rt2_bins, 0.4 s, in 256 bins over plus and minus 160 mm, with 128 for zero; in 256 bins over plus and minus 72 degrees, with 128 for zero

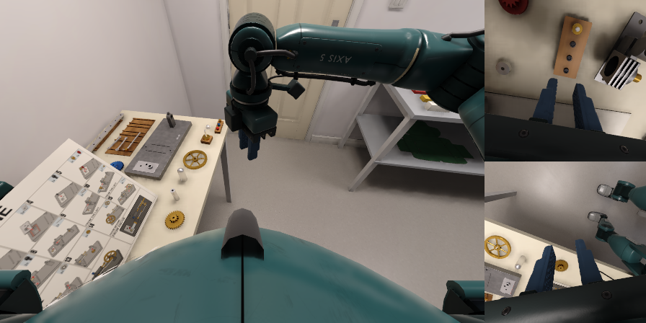R 395 -13 293, -1 0 -100, -88 -47 1, 28. L 306 608 101, 0 0 -100, 98 -20 0, 22. Base. Head 0 50. Camera 106 0 594, 64 0 -77, 0 -100 0

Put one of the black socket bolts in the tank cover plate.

0 128 128 128 128 128 128 191 128 126 110 128 128 128 204 128 128 128 128 128
